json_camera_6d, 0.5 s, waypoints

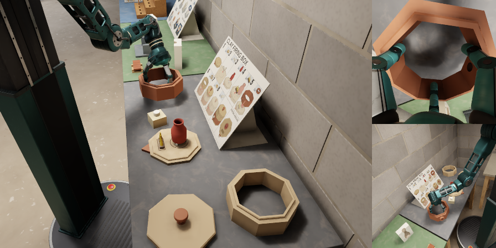R -112 -197 1271, 1 78 62, -63 -48 61, 117, tips 0 -68 154, 57 33 156, -57 33 156. Base. Camera 725, -1 -78 -62
{"arm": {"position": [-0.112, -0.197, 1.271], "rotation": [-0.779, 0.399, -0.484, -0.627, -0.480, 0.614], "gripper": 0.117, "thumb": [0.000, -0.068, 0.154], "index": [0.057, 0.033, 0.156], "middle": [-0.057, 0.033, 0.156]}, "base": [0.000, 0.000, 0.000]}

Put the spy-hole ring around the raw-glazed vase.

{"arm": {"position": [-0.112, -0.204, 1.266], "rotation": [-0.779, 0.400, -0.483, -0.627, -0.480, 0.613], "gripper": 0.148, "thumb": [0.000, -0.102, 0.140], "index": [0.097, 0.056, 0.134], "middle": [-0.099, 0.057, 0.132]}, "base": [0.000, 0.000, 0.000]}
